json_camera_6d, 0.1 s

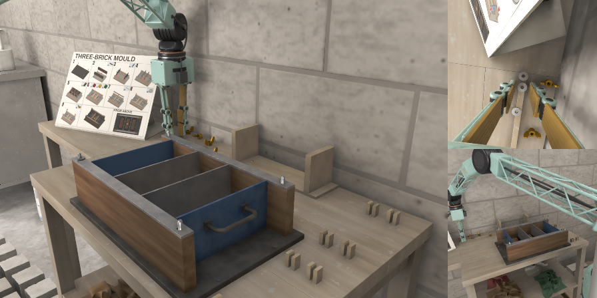R -164 -66 1356, 1 94 35, 75 -24 61, 34. Base. Camera 448, -2 -94 -35
{"arm": {"position": [-0.164, -0.066, 1.356], "rotation": [-0.656, -0.256, 0.710, 0.754, -0.237, 0.612], "gripper": 0.034}, "base": [0.000, 0.000, 0.000]}

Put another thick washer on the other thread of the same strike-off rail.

{"arm": {"position": [-0.164, -0.063, 1.357], "rotation": [-0.656, -0.258, 0.709, 0.754, -0.240, 0.611], "gripper": 0.034}, "base": [0.000, 0.000, 0.000]}
